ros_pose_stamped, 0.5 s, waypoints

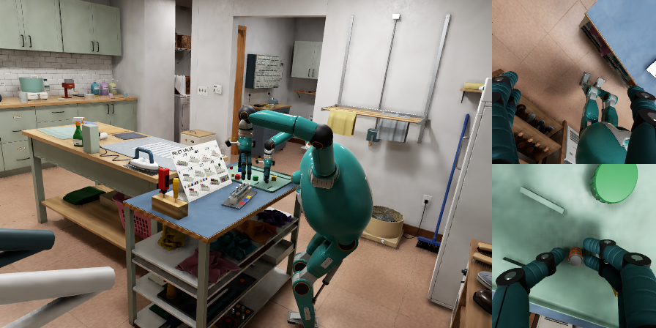R 357 -361 851, 0 1 -100, 8 -100 -1, 21, tips 0 -19 145, 12 19 147, -12 19 147. L 398 425 1156, 0 0 -100, 35 -94 1, 126, tips 0 75 145, 12 -74 147, -12 -74 147. Base. Camera 197 1747 1597, 14 -95 -29, -98 -16 7
right_pose: {position: {x: 0.3567, y: -0.3611, z: 0.8509}, orientation: {x: -0.999, y: -0.042, z: 0.000, w: 0.004}}
right_gripper: {position: 0.0214}
right_thumb: {thumb_x: 0.0000, thumb_y: -0.0194, thumb_z: 0.1455}
right_index: {index_x: 0.0115, index_y: 0.0188, index_z: 0.1470}
right_middle: {middle_x: -0.0115, middle_y: 0.0194, middle_z: 0.1467}
left_pose: {position: {x: 0.3978, y: 0.4254, z: 1.1562}, orientation: {x: 0.984, y: 0.176, z: 0.001, w: 0.003}}
left_gripper: {position: 0.1261}
left_thumb: {thumb_x: 0.0000, thumb_y: 0.0751, thumb_z: 0.1454}
left_index: {index_x: 0.0115, index_y: -0.0741, index_z: 0.1465}
left_middle: {middle_x: -0.0115, middle_y: -0.0741, middle_z: 0.1465}
base: {forward: 0.0000, left: 0.0000, turn_left: 0.000}

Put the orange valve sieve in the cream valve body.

right_gripper: {position: 0.0000}
right_thumb: {thumb_x: 0.0000, thumb_y: -0.0076, thumb_z: 0.1454}
right_index: {index_x: 0.0115, index_y: 0.0117, index_z: 0.1468}
right_middle: {middle_x: -0.0115, middle_y: 0.0056, middle_z: 0.1454}
